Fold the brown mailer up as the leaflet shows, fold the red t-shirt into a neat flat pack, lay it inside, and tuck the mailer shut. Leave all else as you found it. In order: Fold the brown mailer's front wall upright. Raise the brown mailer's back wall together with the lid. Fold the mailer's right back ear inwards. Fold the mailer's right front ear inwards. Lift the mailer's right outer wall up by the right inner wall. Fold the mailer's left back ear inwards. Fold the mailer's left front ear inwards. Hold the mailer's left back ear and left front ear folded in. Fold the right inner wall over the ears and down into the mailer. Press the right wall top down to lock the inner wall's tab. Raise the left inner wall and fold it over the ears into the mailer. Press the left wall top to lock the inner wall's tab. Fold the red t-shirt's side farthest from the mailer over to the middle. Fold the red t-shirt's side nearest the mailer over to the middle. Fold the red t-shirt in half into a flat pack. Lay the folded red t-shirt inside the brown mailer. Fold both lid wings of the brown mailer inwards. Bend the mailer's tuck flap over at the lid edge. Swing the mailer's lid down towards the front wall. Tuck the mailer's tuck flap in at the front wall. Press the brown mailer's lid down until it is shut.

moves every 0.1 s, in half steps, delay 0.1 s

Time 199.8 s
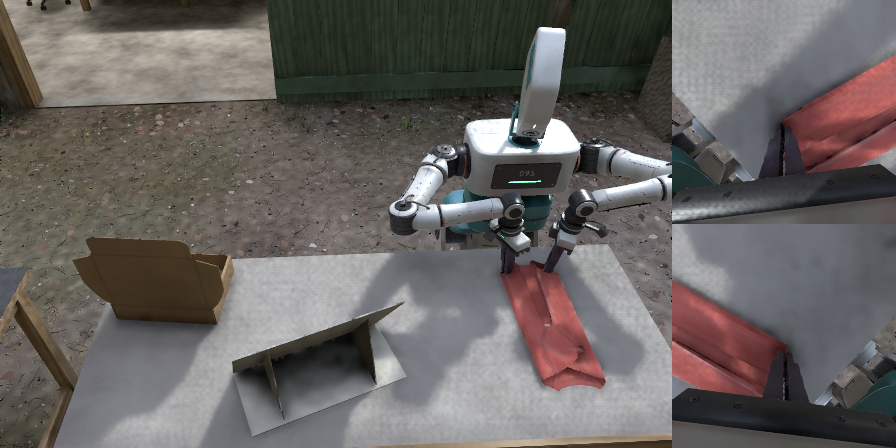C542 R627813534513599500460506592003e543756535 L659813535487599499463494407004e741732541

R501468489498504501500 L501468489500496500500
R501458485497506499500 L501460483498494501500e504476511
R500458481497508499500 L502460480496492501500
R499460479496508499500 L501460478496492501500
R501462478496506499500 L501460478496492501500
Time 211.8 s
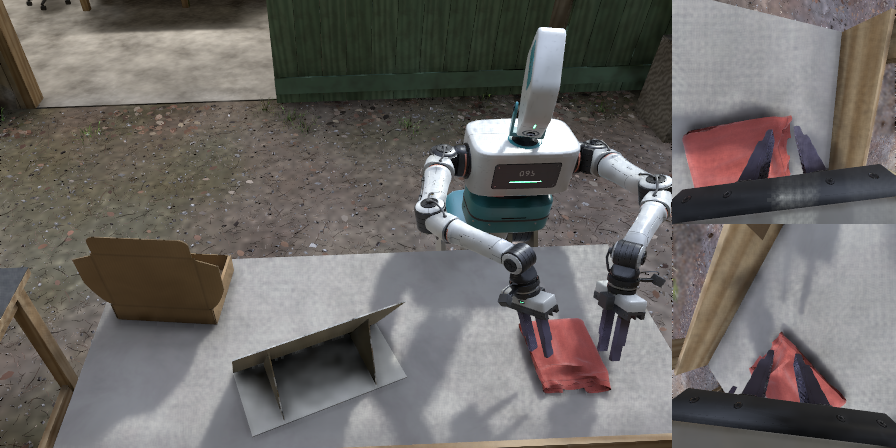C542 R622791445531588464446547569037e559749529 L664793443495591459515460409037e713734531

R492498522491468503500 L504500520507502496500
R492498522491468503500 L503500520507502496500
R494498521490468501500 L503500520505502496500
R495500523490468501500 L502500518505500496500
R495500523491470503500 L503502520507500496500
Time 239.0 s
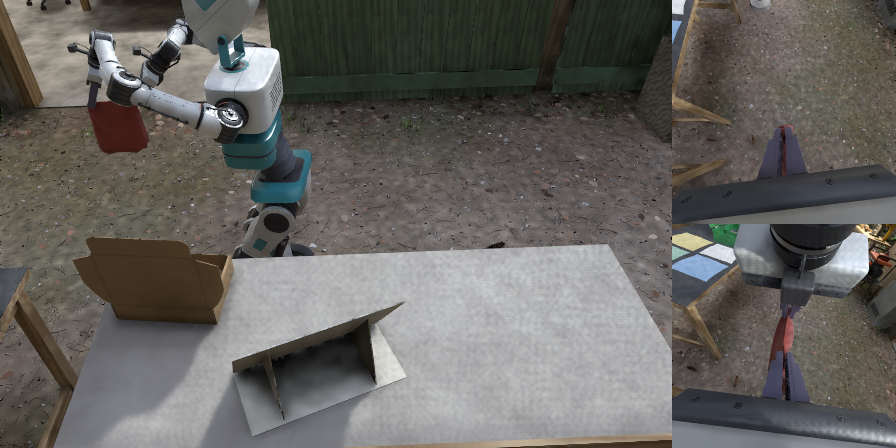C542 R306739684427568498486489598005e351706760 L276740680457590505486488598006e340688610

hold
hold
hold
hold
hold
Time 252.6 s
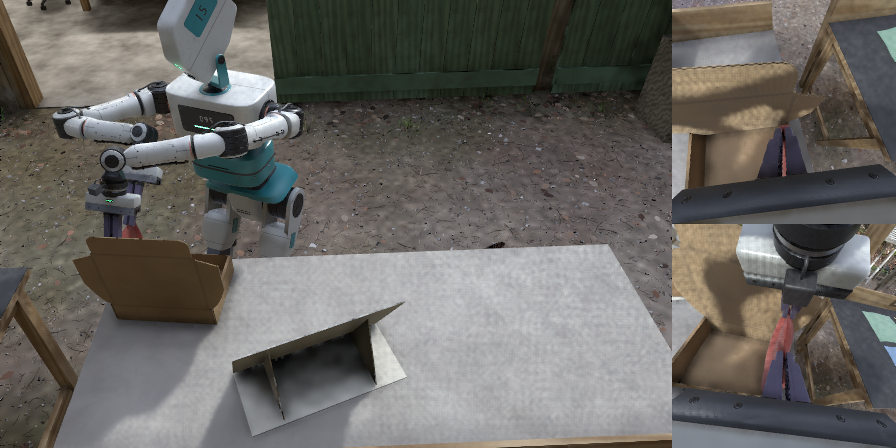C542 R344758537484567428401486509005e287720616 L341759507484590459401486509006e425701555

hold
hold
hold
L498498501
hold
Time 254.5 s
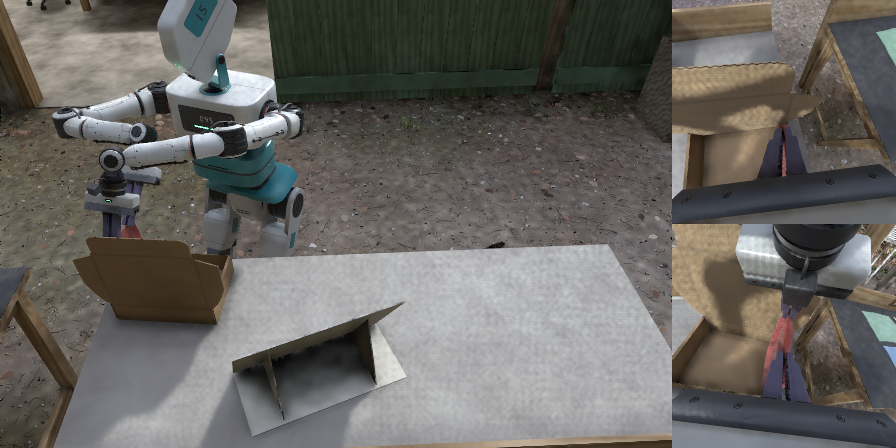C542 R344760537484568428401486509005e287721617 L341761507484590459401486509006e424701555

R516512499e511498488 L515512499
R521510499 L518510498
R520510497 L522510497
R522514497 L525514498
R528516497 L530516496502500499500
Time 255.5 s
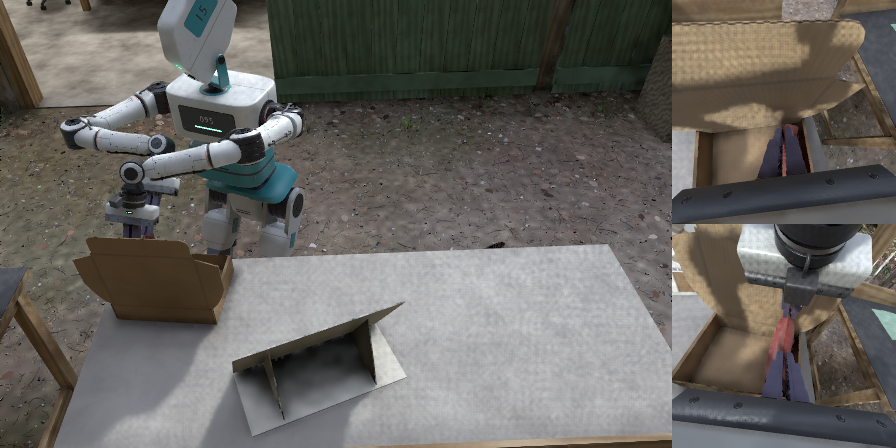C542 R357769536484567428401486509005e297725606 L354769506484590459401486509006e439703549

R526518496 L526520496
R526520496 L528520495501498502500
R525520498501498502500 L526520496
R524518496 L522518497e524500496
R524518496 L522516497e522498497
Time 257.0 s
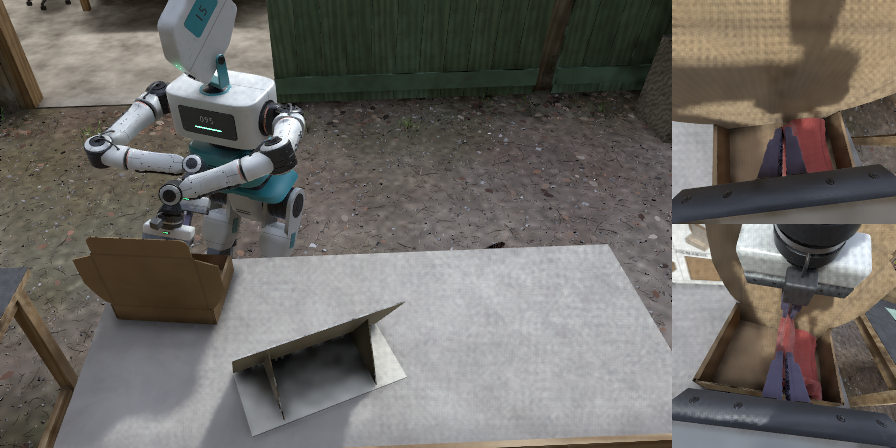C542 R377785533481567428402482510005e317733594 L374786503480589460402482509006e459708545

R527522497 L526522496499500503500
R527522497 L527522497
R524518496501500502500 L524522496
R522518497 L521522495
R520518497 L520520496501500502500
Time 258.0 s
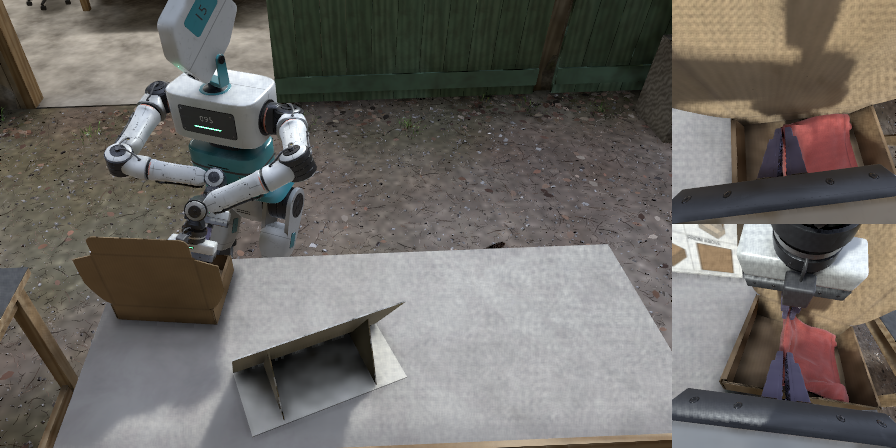C542 R389795531479566428403479510005e330739591 L386797501477589460403480510006e470713545

R520518497 L518522496
R518516498 L518520496
R510510499 L512512498
hold
hold
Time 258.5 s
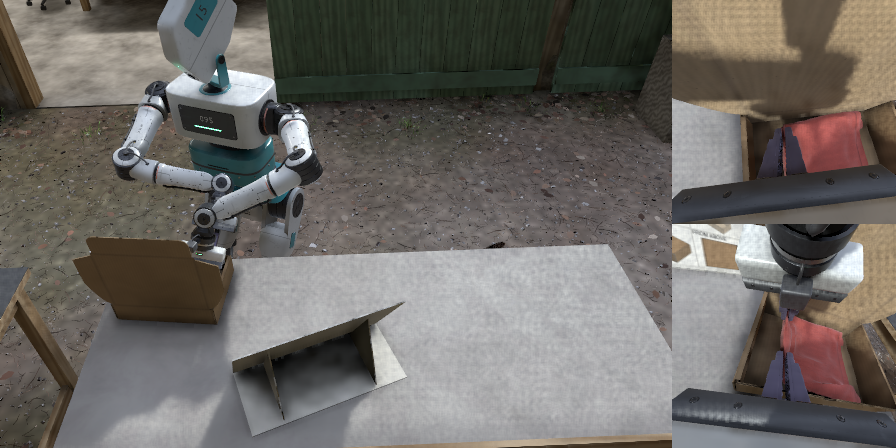C542 R393800530479566428403479510005e335741590 L391802500477589460403480510006e474716545

R500500500
hold
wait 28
R504500501500500500511 L504502499500500500510
R510500499500500500523 L510504499500500500522
R514498497 L515502499
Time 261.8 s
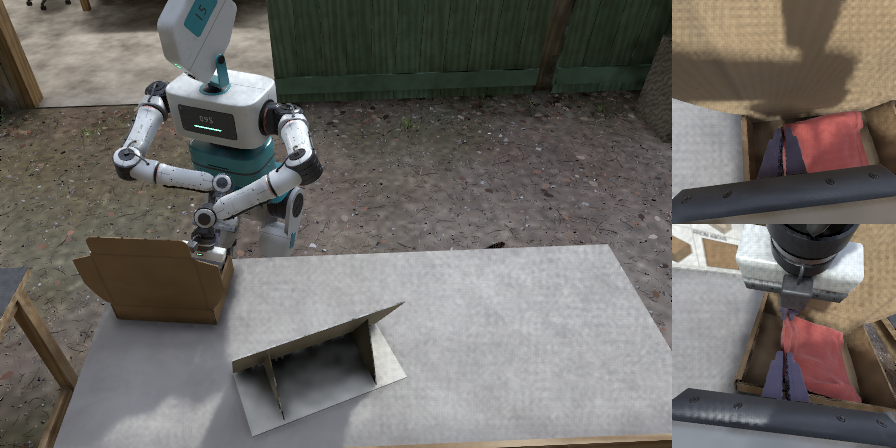C542 R394800530479566428403479510010e336742590 L391802500478589460403480510011e475716545

R513496500500500500520 L513498500501498502519
R511496501 L510496499
R508494499 L506494498500500500500
R506484498501498497500 L506484498499500498500e499482503
R506472498 L506474500499500496500e501478504
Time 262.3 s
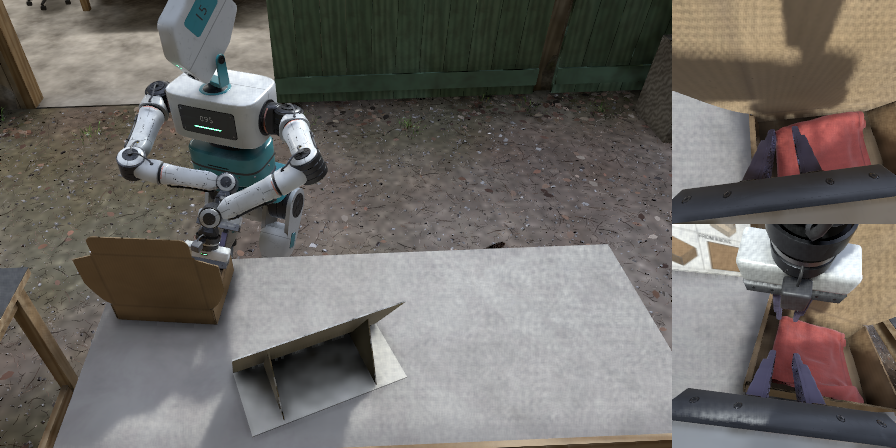C542 R397798530479567428403480509030e338741590 L394801500477589460403479509030e477716546

R503468503499500496500 L504468505499500496500
R503470508 L501466508501500496500
R497472509 L499466509
R497474509499500498500e497476497 L499470509
R499484504e497476497 L499482504499500498500
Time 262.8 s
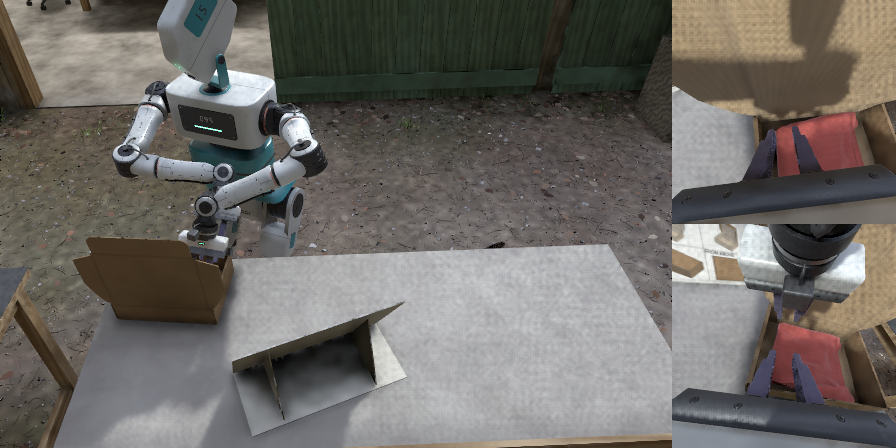C542 R397790531481567428402482509030e336738590 L394793501480589460402482509030e477711547

hold
L500500500
hold
R497498503502500499500 L501498502500502500500
R483494512506494500500 L505484509501512496500
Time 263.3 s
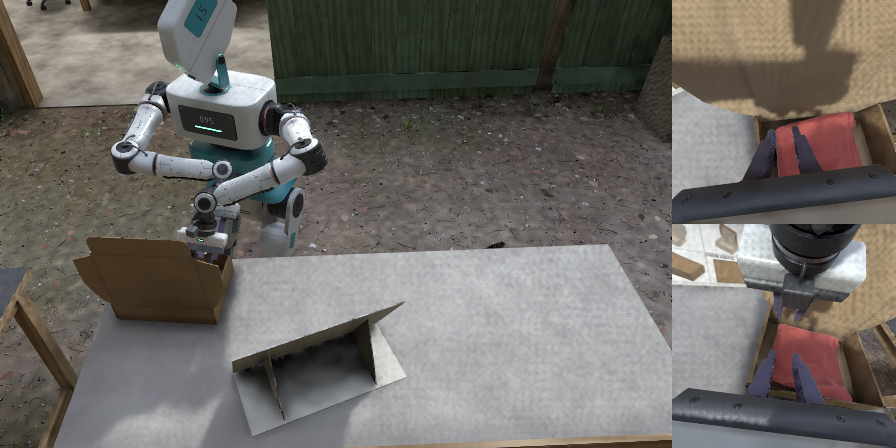C542 R397789532482567428402483509030e335735589 L395791502480589459402483510030e478709547

R468490519513488502500 L510468518503522491500
R462488525515488501500 L512462523503526489500
R460488526515488501503 L514464523503526489500
R460488526515486501500 L515462520503526489500
R462488525515486501500 L511462521503526489500e510476509
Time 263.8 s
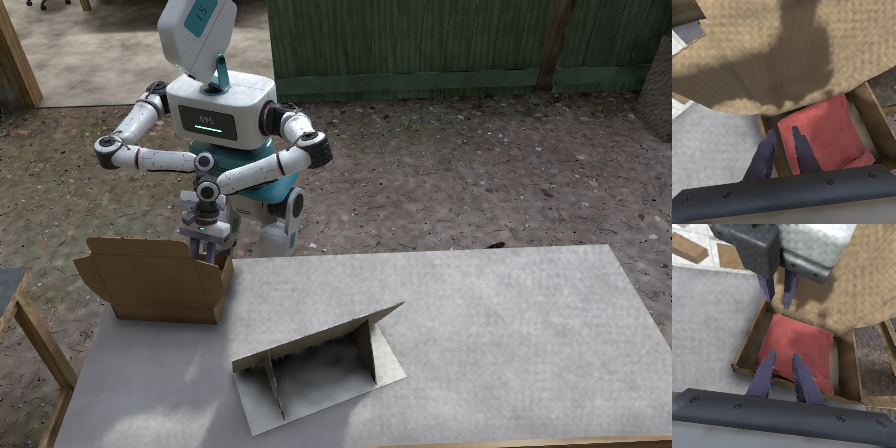C542 R387785538489576436402481495030e320731593 L398781507481592466406492532030e482705550

R467494520516482505500 L508468523503528489500
R471500514515474508500 L505472521502530487500
R472504511516472509500 L503476520502532487500
R472502511516472509500 L501474521500532487500
R472502511515472508500 L501474523500530487500
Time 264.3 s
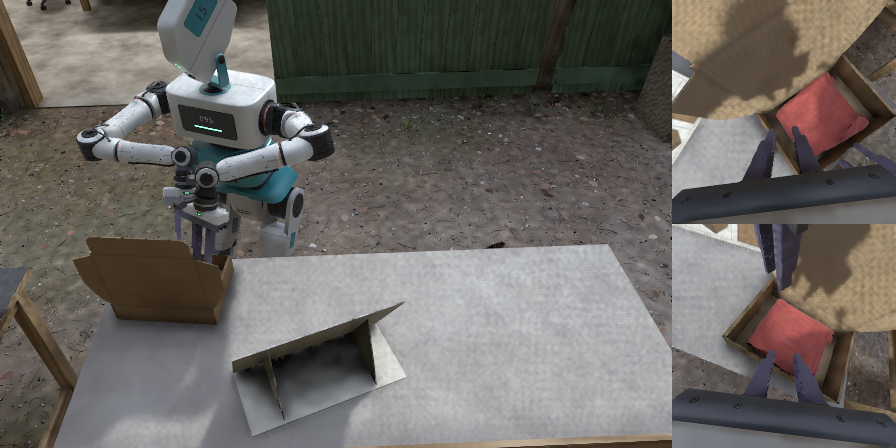C542 R379785543497584446408477469033e308727598 L399773513483594472419502558030e483700551

R472502511515472508500 L501474523500530487500
R470502512516472509500 L501474523501532489500
R470502512516470509503 L503474522503532489500
R471502514516470509500 L503474522502530487500
R470502512514472510500 L501474523500530487500
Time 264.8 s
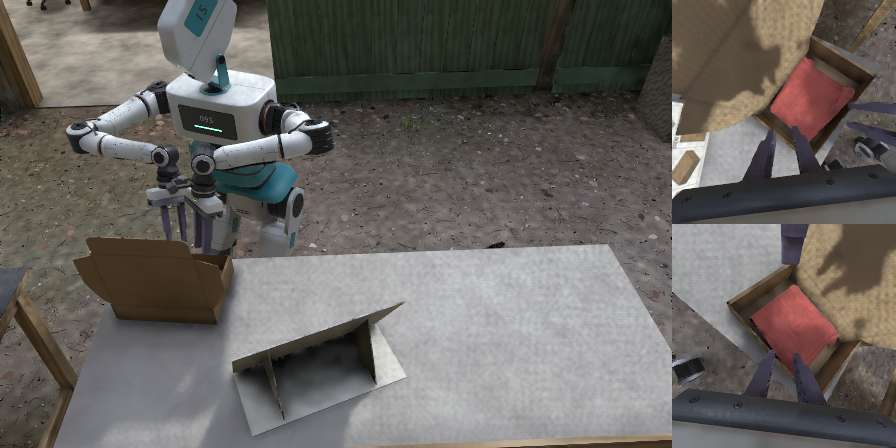C542 R371785546503591458420477444033e301725603 L400766519486596477438509578030e483698552

R470502512513472508500 L503474522500532487500
R472502511515472508500 L503476520503532489500e491484505
R475506508516470509500 L496480518504532492500
R479510505515470508500 L491484518507532496500
R482512502515470508500 L491488518508532497500
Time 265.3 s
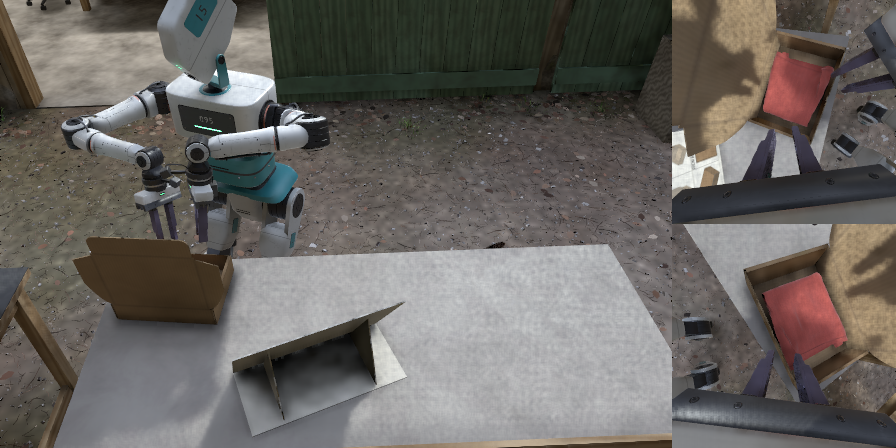C542 R363787549505596474444481420036e296723606 L399759525488598484469512594030e480695553

R482512502515468508500 L491488518508532497500
R482512502515468508500 L491486518507532496500
R482512502515470508500 L491486516507532496500
R482512502515470508500 L491488518509532497500
R480510503515470508500 L491488518509532497500
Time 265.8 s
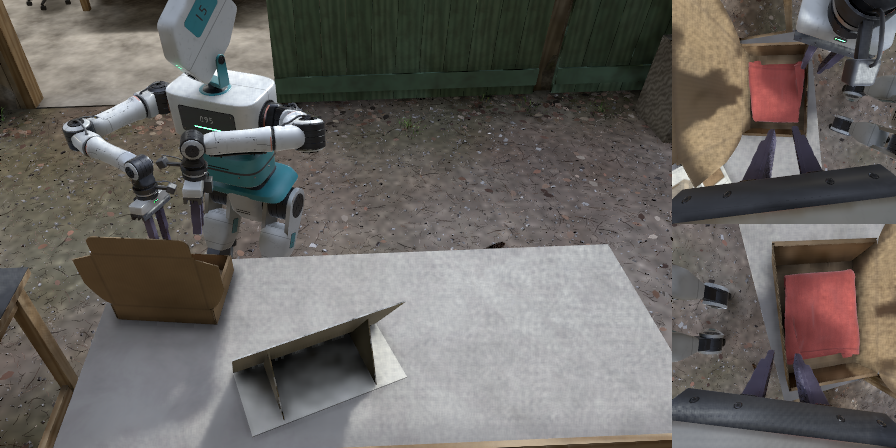C542 R358790549504599490471491405036e298724605 L397756530488599495500505600030e477695552

R479510501515470508500 L491486518508532497500
R480514503515472506500 L491488516508530497500
R489530504509482503500 L495492510504518499500
R497548503
R501554504 L500500500500500500500
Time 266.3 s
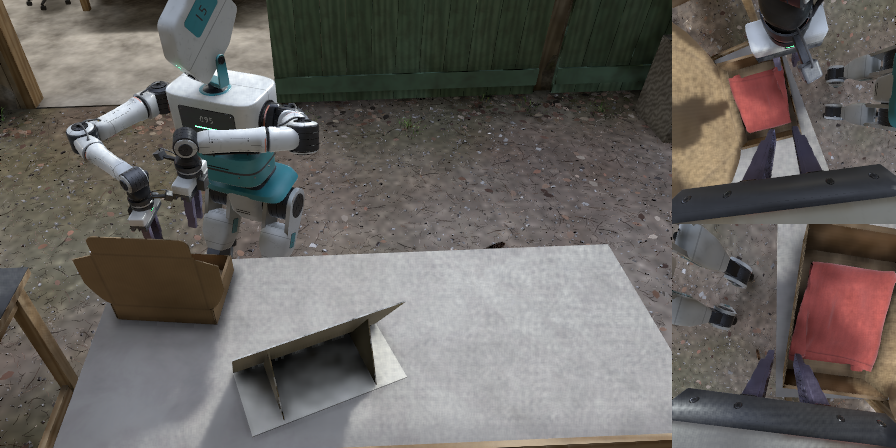C542 R354797550501600501490501400036e301727603 L395753534490599502521500598030e474696551

R501550504
R501532502
hold
hold
hold
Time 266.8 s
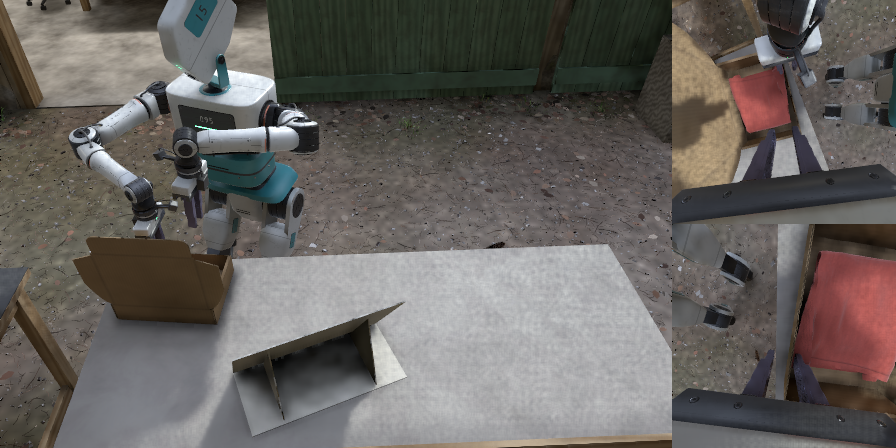C542 R355804551500600500490500400036e301730603 L395753534490599502520500598030e474696551

R498506501
R499514503
R501516502
R501516502
R501518502
R501518502
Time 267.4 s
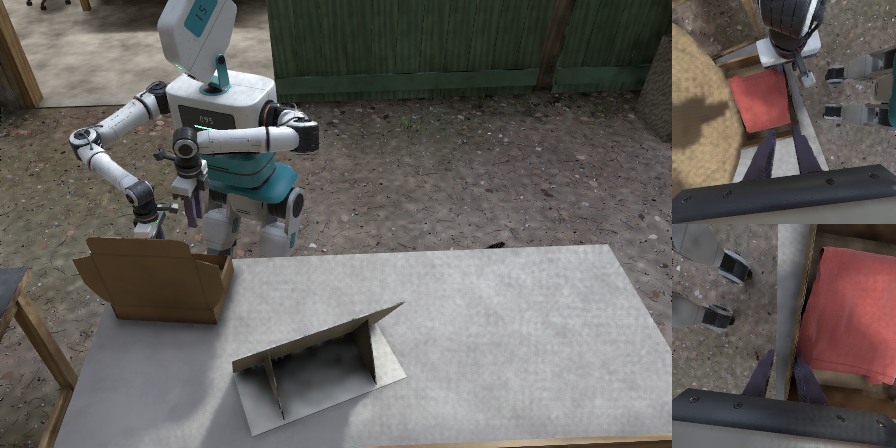C542 R354808551500600500490500400036e301732603 L395753534490599502520500598030e474696551

R500518500
R499518498
R499512492
R499504485
R499502484
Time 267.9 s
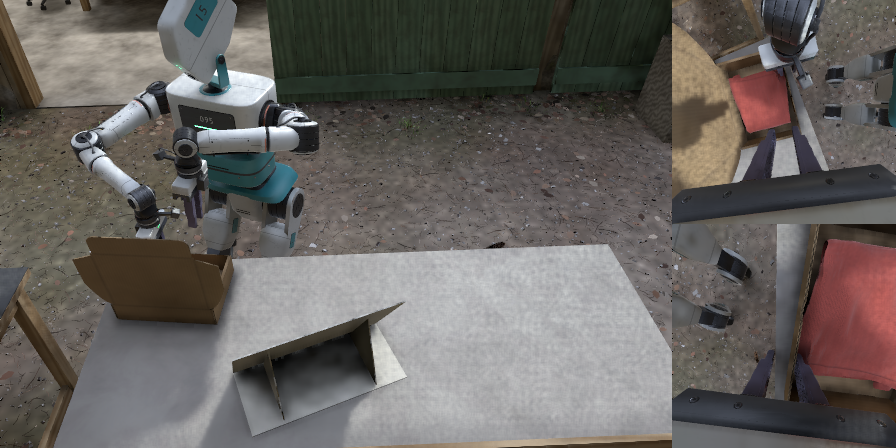C542 R354812550501600500490500400036e302734603 L395753534490599502520500598030e474696551

R497502486
R497502486
R498500488
R499490490
R498480494
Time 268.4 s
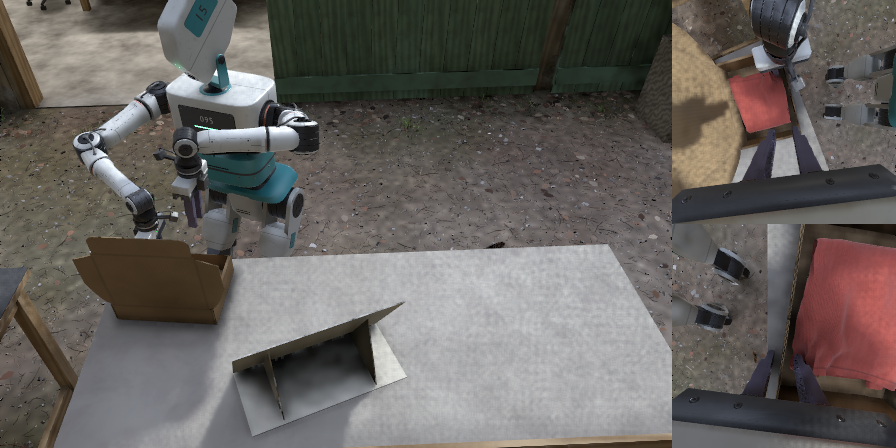C542 R354812547501600500490500400036e304734601 L395753534490599502520500598030e474696551

R499472498
R499468503
R499466504
R501468504
R501482502
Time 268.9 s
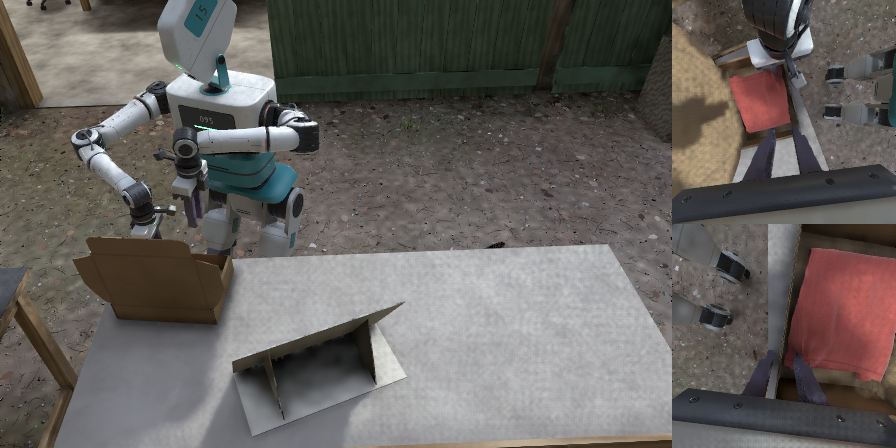C542 R354804546501600500490500400036e303731602 L395753534490599502520500598030e474696551

hold
R500500500
hold
R500496500
R501478504
R500458506e494472502
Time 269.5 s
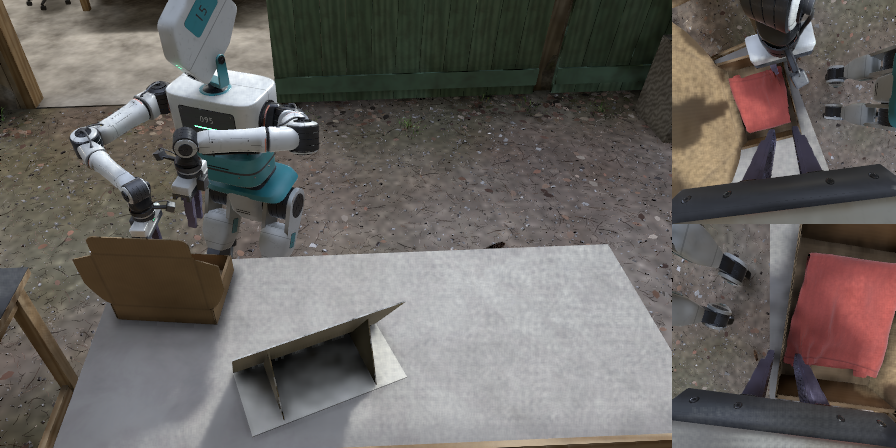C542 R354802547500600500490500400036e303729602 L395753534490599502520500598030e474696551

R501450508
R497450509
R472452516500506500500
R449452523499512498500
R438452529499514498500
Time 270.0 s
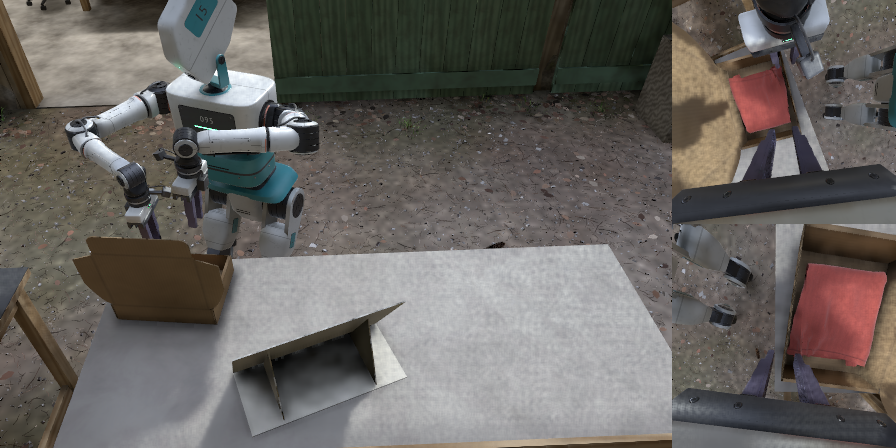C542 R352789549500600500488500401036e299722604 L395753533490599502520500598030e474696551

R436452530501514497497
R436452528501514497500 L502500499
R437454527499514498500
R437454527499514498500
R436452528501512497500
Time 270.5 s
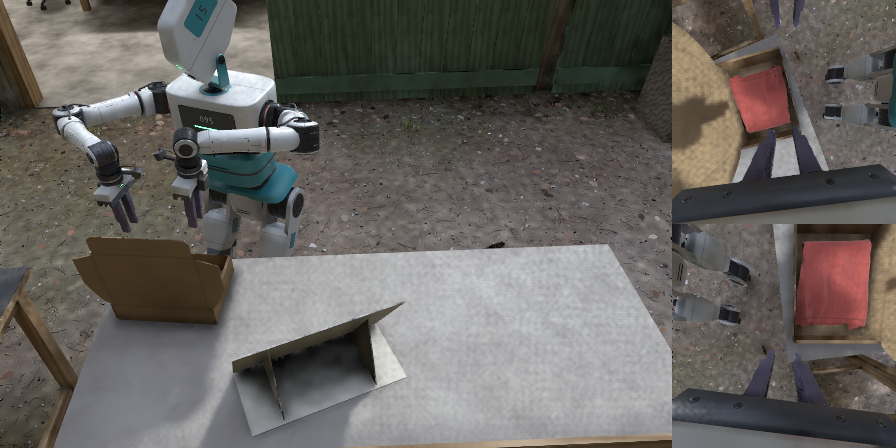C542 R334776557503600498475499403033e287717617 L395753533490599502520500598030e474696551

R436452528501512497500
R437452527499514498500
R437452527500514500497
R437452527500514500500
R436454528501514497500
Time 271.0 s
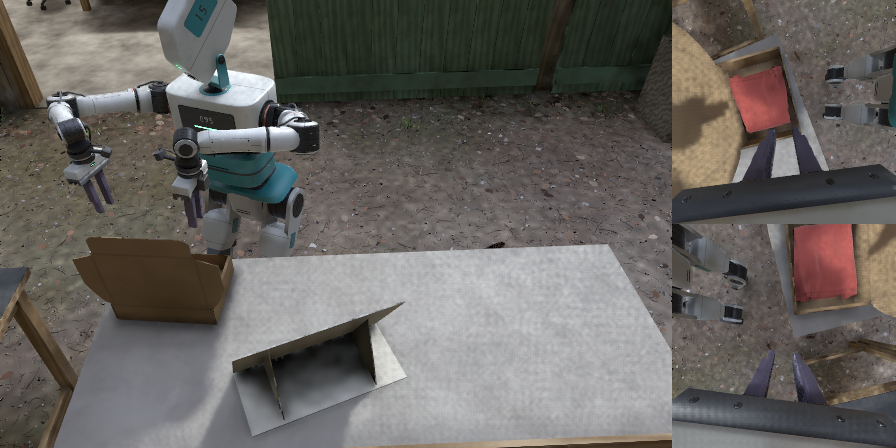C542 R315761566505600497462499408033e277713633 L395753533490599502520500598030e474696551

R441456526501512497500e486484540
R465474516500508500500
R489492506
hold
hold
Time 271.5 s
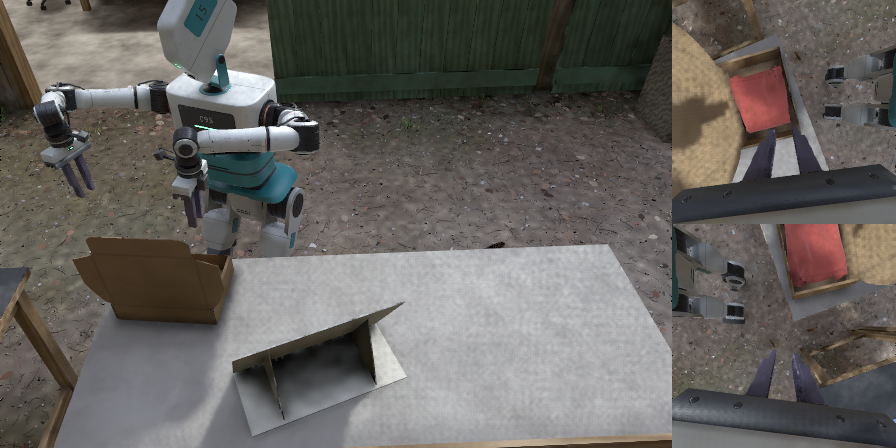C542 R305753570506600497455500411030e275711639 L395753533490599502520500598030e474696551

hold
hold
B502500505
B510500518
B521501535
R502502493 B530501549
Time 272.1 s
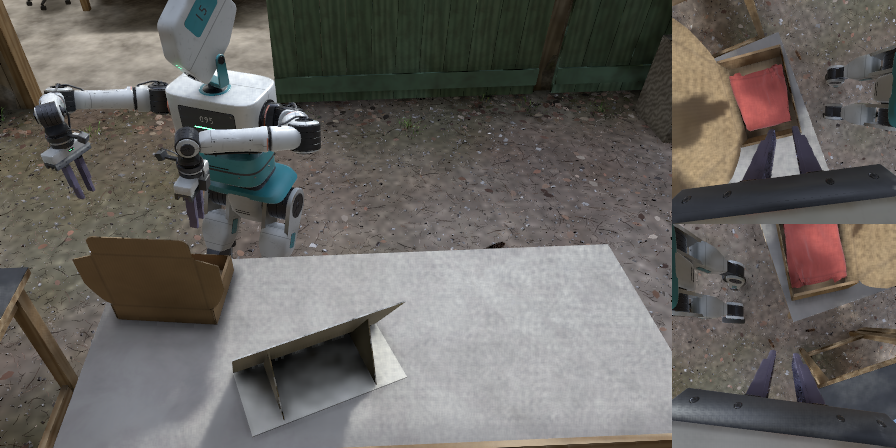C542 R307753564506600497458499409030e275711627 L399753531490599501517500599030e478696550

L503504495 B535502559
B536502561
L503500501 B534502556
B527501546
B518501531
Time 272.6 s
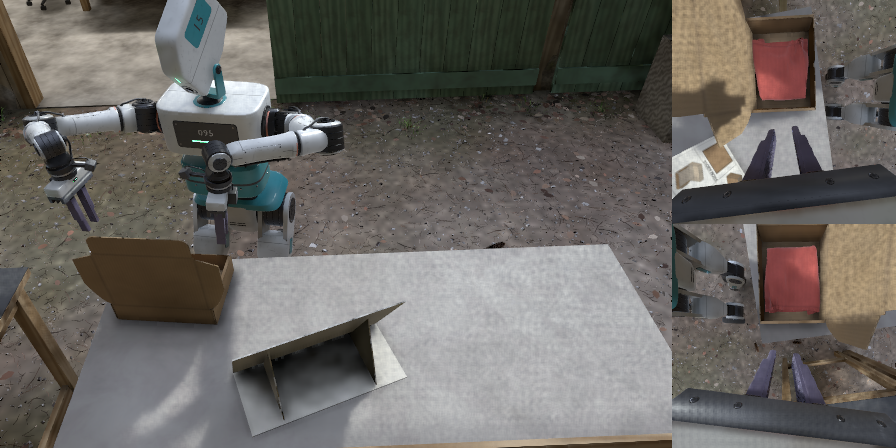C542 R322753529506600499477500403030e278710589 L419753515489599500497500600030e492696550

hold
R497498505 L497496503
hold
hold
L501502497
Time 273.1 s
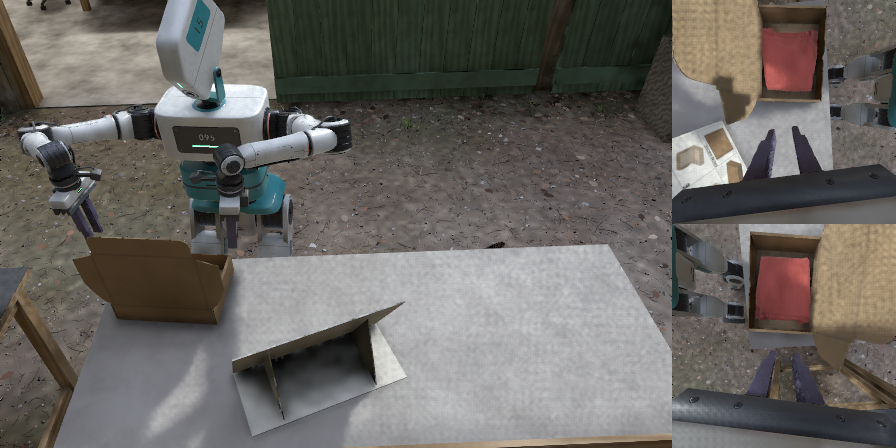C542 R327753521507600499482500402030e280711578 L424753512489599499492500600030e495696550

hold
hold
L500498500
R500490500e500490500 L500490500e500490500
R500474500e500474500 L500474500e500474500
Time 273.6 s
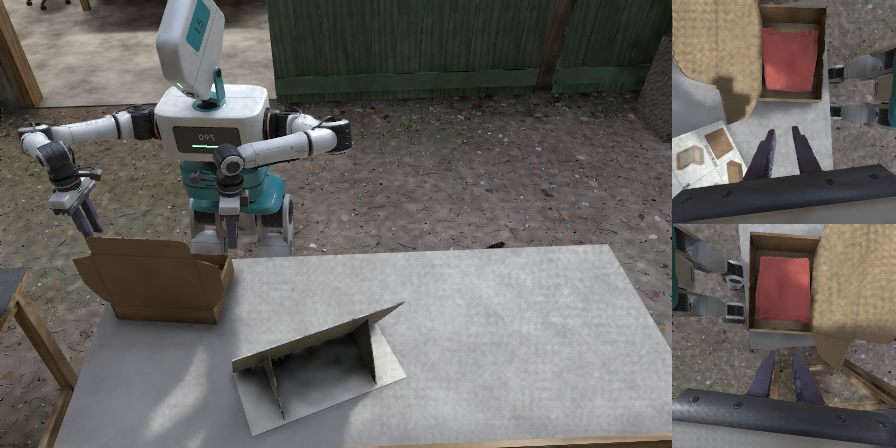C542 R327753521506600499482500402030e280711578 L425753511490599499492500600030e495696550

R500458500e500460500 L500460500e500462500
R500450500e502456499 L500450500e498456501
R500452500e502458499 L500452500e498456501
R500458500e500460500 L500458500e500460500
R500462500e500460500 L500462500e500460500
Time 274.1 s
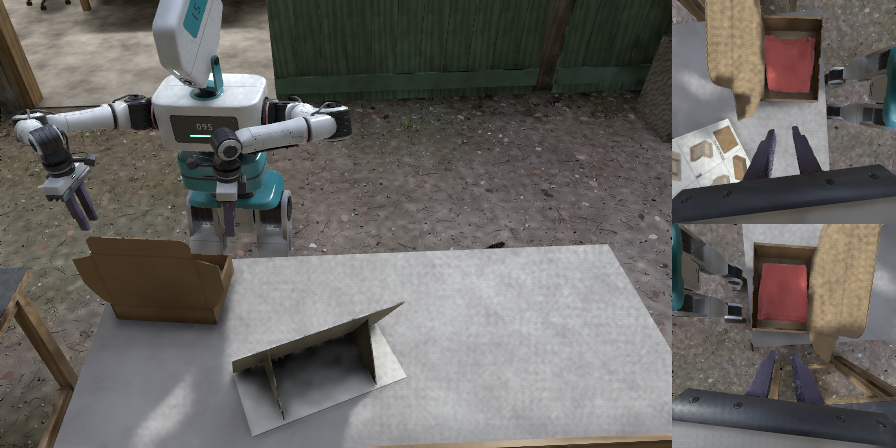C542 R328741521507600499482500402030e280700578 L425741511489599499492500600030e495686550

R500470500e498464501 L500470500e502464499
R500484500e496476501 L500484500e502476499
hold
hold
R500500500 L500500500
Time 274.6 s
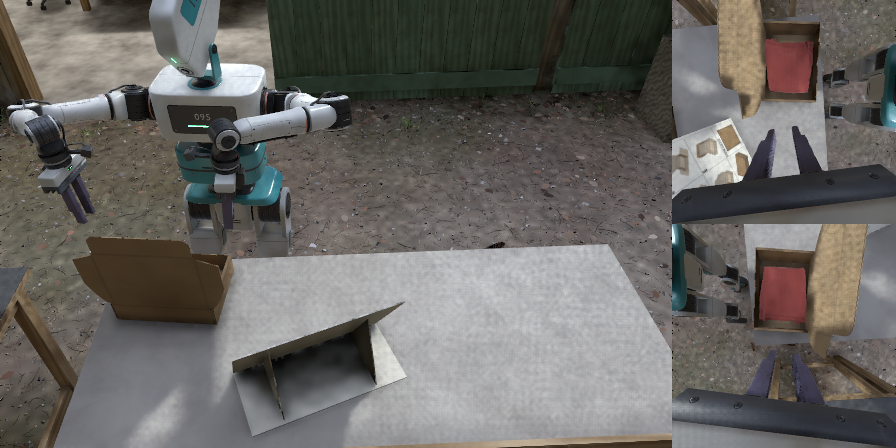C542 R327736521506600499482500402030e280693578 L425736511489599499492500600030e496678550

hold
R499500498
R496504480501498502500 L494504481499504498500
R492510458501496504500 L486510458500508494500
R490514446501494504500 L480516448500512494500
R490514444499494504500 L480516446500512494500
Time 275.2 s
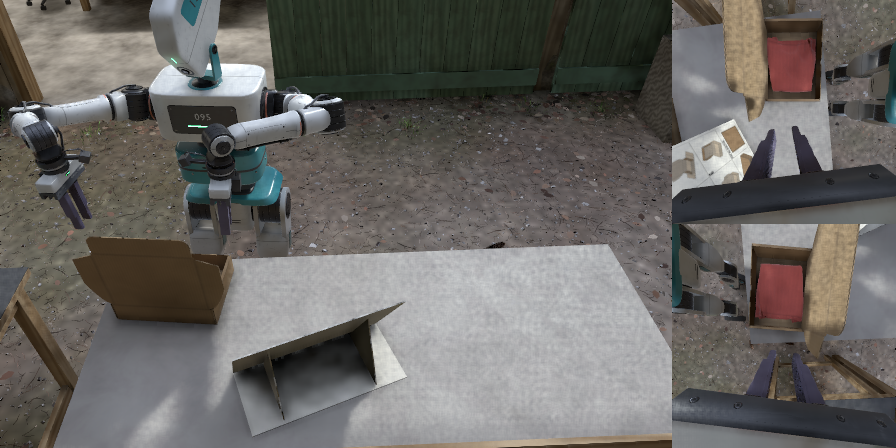C542 R326738513505600500485501401030e284693573 L422738504492600500497500600030e488679546

R490512446499494504500 L482514447499512492500
R490512446499494504500 L482512447497512492500
R490514444499496504500 L480514448498510494500
R490514446499496504500 L480512448500510494500
R494508464499496503500 L488508464499508496500
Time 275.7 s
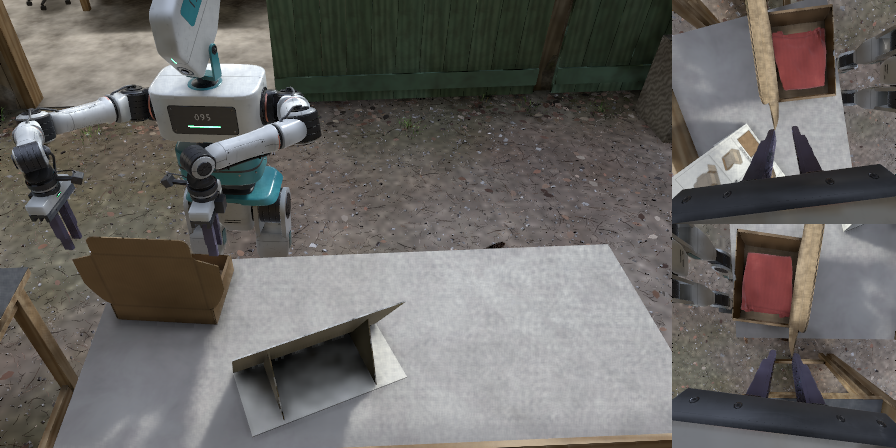C542 R324741499501600501489501401030e291693566 L417741491499600501507499600030e475682541

hold
hold
hold
L499500498
R500508500 L499508498
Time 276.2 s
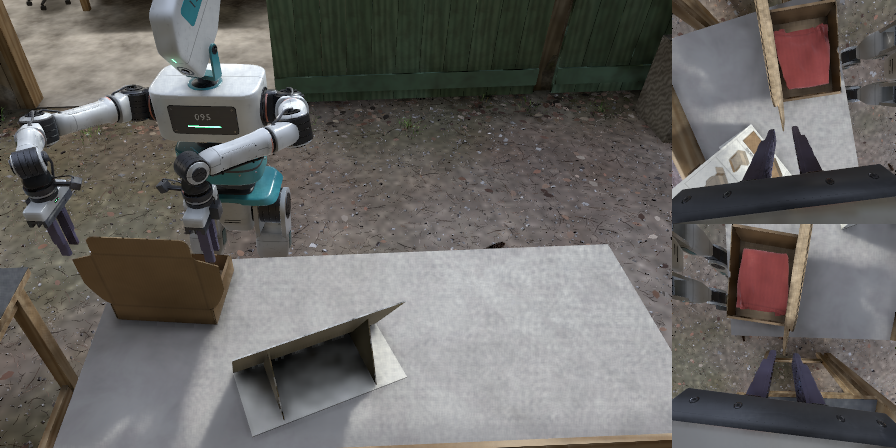C542 R323742496500600500491500400030e295693563 L416742488500600500509500600030e470683540

R500524500 L500524500
R500540500 L501538502
R500544500 L500544500
R498544501 L500544500
R500542500 L500544500
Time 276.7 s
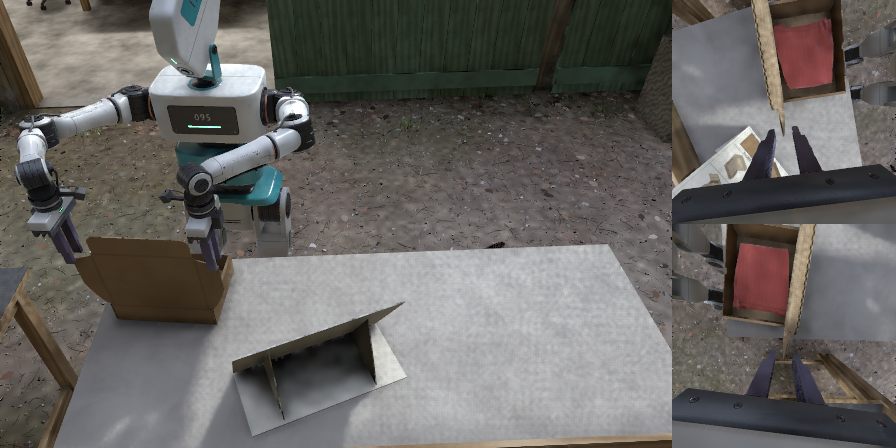C542 R323750496500600500491500400030e293697564 L416750488500600500509500600030e471686539

R501536502 L500536500
R500518500 L500518500
hold
hold
R500500500500500500492 L500500500500500500492
hold
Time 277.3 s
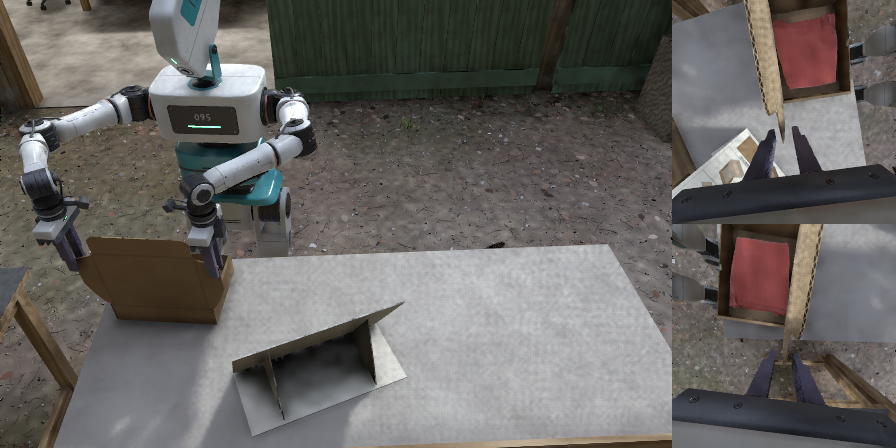C542 R323756497500600500491500400030e292700564 L416756488500600500509500600030e472689538

hold
R501500502500500500492
hold
R500500500500500500494 L500500500500500500492
hold
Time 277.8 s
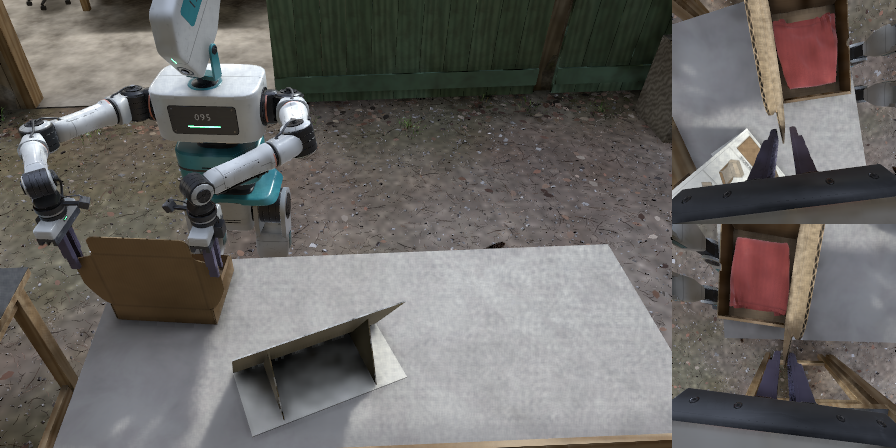C542 R323756497500600500491500400014e292700564 L416756488500600500509500600022e472689538

R500500500500500500497 L500500500500500500494
hold
L500500500500500500497
hold
R501500497500500500497 L500500500
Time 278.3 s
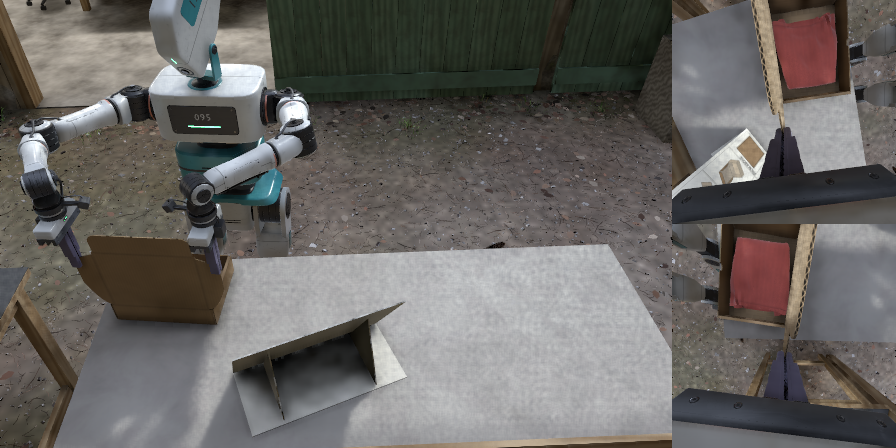C542 R323756497500600500490500400002e292700564 L416756488500600500509500600002e472689538

hold
R500500500 L500500500500500500497
hold
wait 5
R501500502500512500500 L499500503500488500500
R501500504500524500500 L499500504500476500500
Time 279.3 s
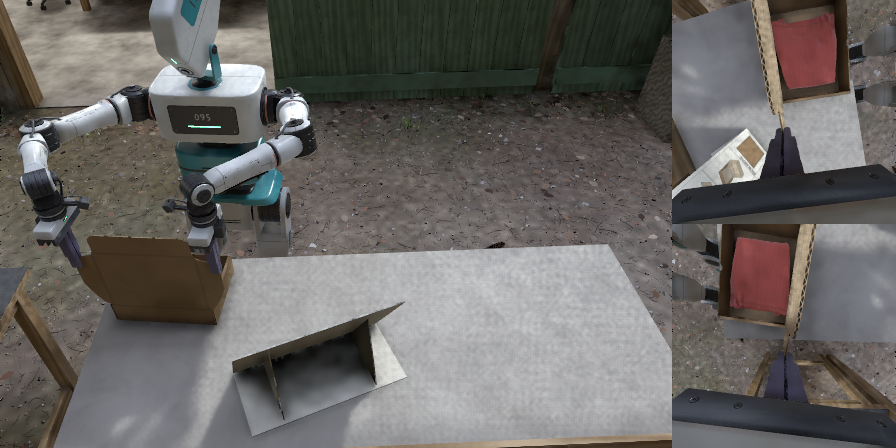C542 R323756497500600500489500401002e292700564 L416756488500600500508500600002e472689538

R501500504498528501500 L499500504499472498500e499486504
R502500506498530501500 L500500506499470498500
R503500508500532500500 L501500508500468500500
R503500508500534500500 L501500508500466500500
R501500510500534500500 L501500508500466500500
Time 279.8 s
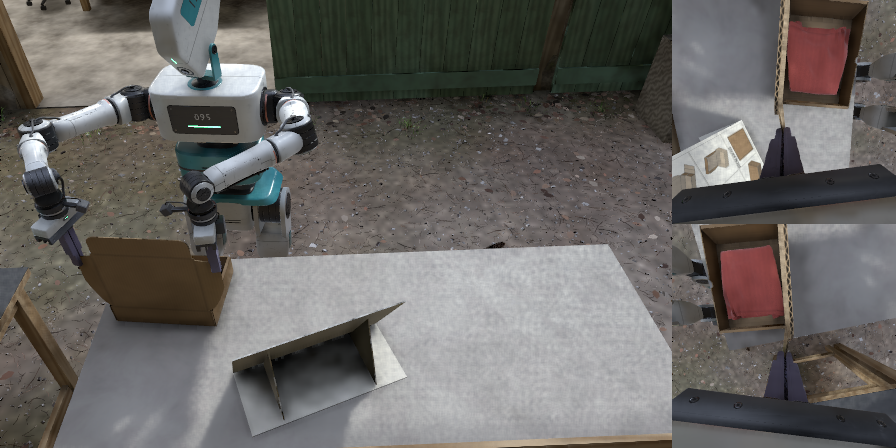C542 R324756498500600500462500407002e291700565 L416756490500600500481500598002e473687539

R501500510500532500500 L501500510500466500500
R502500512500534500500 L499500511500466500500
R500500513500534500500e491494510 L499500511500466500500
R500500513500534500500e491494510 L500500513500466500500
R502500512500534500500e494496506 L502500512500466500500
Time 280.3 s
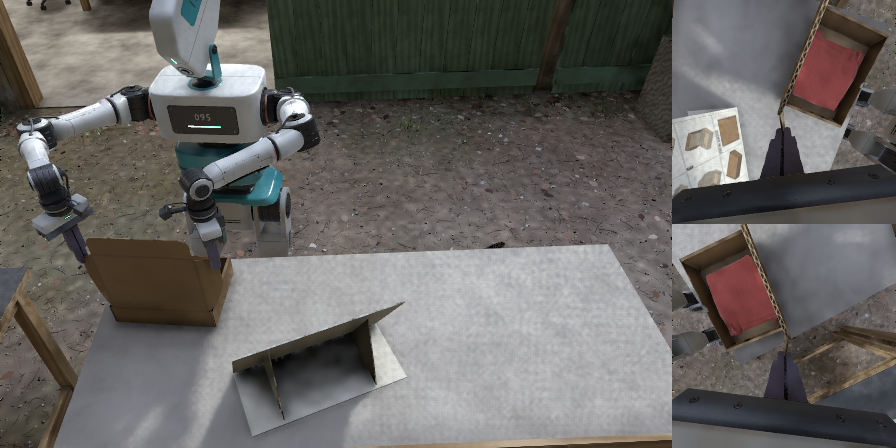C542 R326756502500600500437500422002e289699567 L415756493500600500452500588002e474685540

R502500512500536500500 L502500512502466499500
R502500512502536499500 L501500510502464499500
R501500510502536499500 L499500511502464499500
R501500510500536500500 L501500508499464498500
R501500510501536502500 L501500508499464498500
